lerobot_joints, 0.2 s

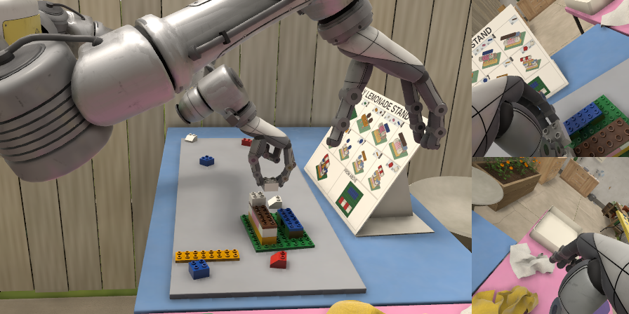R joints 61 73 -30 83 -108 81 -161, 689 -400 351, 0 0 -100, 100 0 0, 104, tips 9 -10 133, 25 112 135, 7 113 135, -11 113 131. L joints 69 32 -78 114 36 -94 100, 615 -5 127, 0 0 -100, -100 -10 0, 25, tips 15 -30 134, 26 -71 135, 6 -71 135, -11 -46 60. Torso joints 702. Base. Camera 447 -998 538, 9 94 -34, 100 -8 2
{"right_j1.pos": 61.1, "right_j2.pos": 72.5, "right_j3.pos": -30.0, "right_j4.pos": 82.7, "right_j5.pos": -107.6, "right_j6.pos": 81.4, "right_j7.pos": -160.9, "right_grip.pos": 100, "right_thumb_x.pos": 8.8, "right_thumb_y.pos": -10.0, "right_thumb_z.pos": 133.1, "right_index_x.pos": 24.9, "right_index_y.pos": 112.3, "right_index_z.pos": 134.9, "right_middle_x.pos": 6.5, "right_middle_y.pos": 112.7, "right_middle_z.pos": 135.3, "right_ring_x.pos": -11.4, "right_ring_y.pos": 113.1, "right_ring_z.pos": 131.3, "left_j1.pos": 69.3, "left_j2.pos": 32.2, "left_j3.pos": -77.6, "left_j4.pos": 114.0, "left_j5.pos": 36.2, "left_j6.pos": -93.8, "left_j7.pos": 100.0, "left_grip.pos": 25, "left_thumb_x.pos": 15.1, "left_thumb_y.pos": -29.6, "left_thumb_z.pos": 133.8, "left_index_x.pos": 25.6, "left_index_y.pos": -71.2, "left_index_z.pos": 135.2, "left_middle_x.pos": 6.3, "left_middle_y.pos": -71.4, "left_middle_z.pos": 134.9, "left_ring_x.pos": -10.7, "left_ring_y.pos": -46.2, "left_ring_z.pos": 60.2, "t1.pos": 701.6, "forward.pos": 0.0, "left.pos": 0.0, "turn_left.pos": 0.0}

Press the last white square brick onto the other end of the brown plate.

{"right_j1.pos": 61.1, "right_j2.pos": 72.5, "right_j3.pos": -30.0, "right_j4.pos": 82.8, "right_j5.pos": -107.6, "right_j6.pos": 81.4, "right_j7.pos": -160.9, "right_grip.pos": 100, "right_thumb_x.pos": 8.8, "right_thumb_y.pos": -9.9, "right_thumb_z.pos": 133.1, "right_index_x.pos": 24.9, "right_index_y.pos": 112.2, "right_index_z.pos": 134.9, "right_middle_x.pos": 6.5, "right_middle_y.pos": 112.7, "right_middle_z.pos": 135.4, "right_ring_x.pos": -11.4, "right_ring_y.pos": 113.0, "right_ring_z.pos": 131.4, "left_j1.pos": 71.0, "left_j2.pos": 24.3, "left_j3.pos": -78.6, "left_j4.pos": 109.0, "left_j5.pos": 36.0, "left_j6.pos": -96.0, "left_j7.pos": 102.6, "left_grip.pos": 10, "left_thumb_x.pos": 17.1, "left_thumb_y.pos": -62.7, "left_thumb_z.pos": 120.8, "left_index_x.pos": 23.2, "left_index_y.pos": -53.4, "left_index_z.pos": 129.4, "left_middle_x.pos": 5.9, "left_middle_y.pos": -56.4, "left_middle_z.pos": 128.4, "left_ring_x.pos": -10.7, "left_ring_y.pos": -45.4, "left_ring_z.pos": 60.8, "t1.pos": 702.2, "forward.pos": 0.0, "left.pos": 0.0, "turn_left.pos": 0.0}
